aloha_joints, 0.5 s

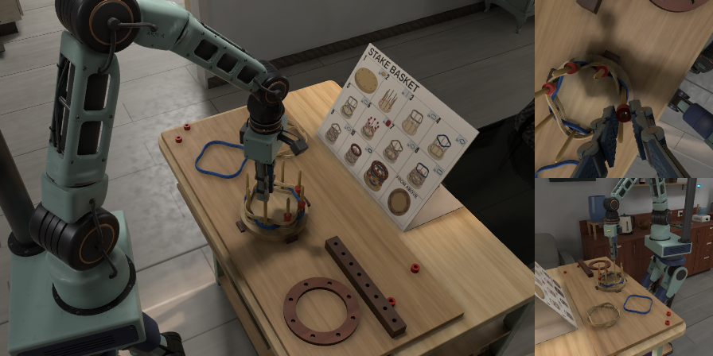R joints -38 17 -18 119 7 46 53, 404 155 1008, 0 1 -100, -61 -79 0, 17. Torso joints 397. Base. Camera 164 -657 1874, 21 68 -70, 96 -29 0
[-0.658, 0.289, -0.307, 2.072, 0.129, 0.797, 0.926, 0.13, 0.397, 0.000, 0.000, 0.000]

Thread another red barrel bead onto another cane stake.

[-0.651, 0.322, -0.298, 2.083, 0.144, 0.754, 0.915, 0.00, 0.397, 0.000, 0.000, 0.000]
